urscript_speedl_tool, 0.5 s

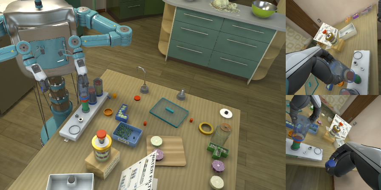R -452 866 910, 0 100 0, 65 0 -76, 22, tips 15 25 124, 21 63 125, 4 62 125. L -264 871 980, 0 100 0, -51 0 86, 51, tips 14 -13 124, 21 -79 126, 4 -79 125. Base. Camera 1146, 6 69 72, 100 -9 0

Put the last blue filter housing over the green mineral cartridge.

speedl(in_tool([0.000, 0.000, 0.000, 0.00, 0.00, 0.00]), a=5) # right
rq_move(235) # right
set_thumb([0.000, 0.000, 0.000]) # right
set_index([0.000, 0.000, 0.000]) # right
set_middle([0.000, 0.000, 0.000]) # right
speedl(in_tool([-0.003, -0.002, 0.038, -0.02, -0.01, 0.00]), a=5) # left
rq_move(158) # left
set_thumb([0.000, 0.000, 0.000]) # left
set_index([0.000, 0.000, 0.000]) # left
set_middle([0.000, 0.000, 0.000]) # left
set_base([0.000, 0.000, 0.000])
